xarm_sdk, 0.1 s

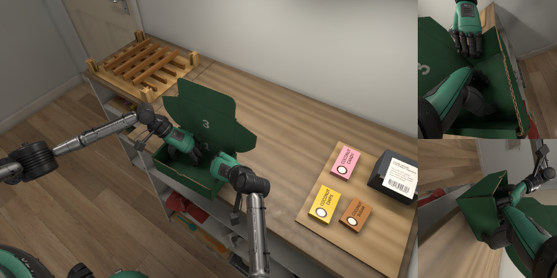R 597 -105 901, 60 13 -79, -18 98 2, 15, tips 17 36 123, 22 68 125, 4 64 125, -13 61 121, -28 63 109. L 562 44 878, 0 0 -100, -33 94 0, 53, tips 15 -13 124, 21 -80 126, 4 -81 125, -12 -81 121, -28 -83 109. Base. Camera 220 -337 1610, 49 39 -78, 57 -82 -5
right.set_servo_cartesian([597.0, -105.3, 901.5, 178.5, 38.2, -170.6])
right.set_gripper_position(135)
right.move_thumb(16.6, 35.7, 122.9)
right.move_index(21.6, 67.9, 125.3)
right.move_middle(4.3, 63.9, 124.8)
right.move_ring(-12.6, 60.7, 121.2)
right.move_little(-27.6, 62.7, 109.1)
left.set_servo_cartesian([562.4, 43.6, 877.6, -179.9, 0.2, -160.5])
left.set_gripper_position(465)
left.move_thumb(15.0, -13.2, 124.2)
left.move_index(21.4, -80.3, 125.7)
left.move_middle(4.5, -81.2, 125.5)
left.move_ring(-12.1, -80.9, 121.3)
left.move_little(-27.8, -83.2, 108.9)
base.move(0.0, 0.0, 0.0)

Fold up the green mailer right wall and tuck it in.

right.set_servo_cartesian([600.1, -108.9, 904.2, 177.8, 38.5, -171.5])
right.set_gripper_position(0)
right.move_thumb(16.6, 61.0, 111.4)
right.move_index(20.2, 46.2, 118.3)
right.move_middle(4.5, 52.6, 119.9)
right.move_ring(-12.6, 59.4, 121.2)
right.move_little(-27.6, 61.3, 109.1)
left.set_servo_cartesian([560.4, 47.0, 863.8, -182.1, -0.2, -160.5])
left.move_thumb(15.1, -13.1, 124.3)
left.move_index(21.8, -76.1, 125.7)
left.move_middle(3.1, -85.7, 126.6)
left.move_ring(-12.1, -80.0, 121.3)
left.move_little(-27.3, -83.7, 109.0)
base.move(-0.1, 0.0, 0.0)
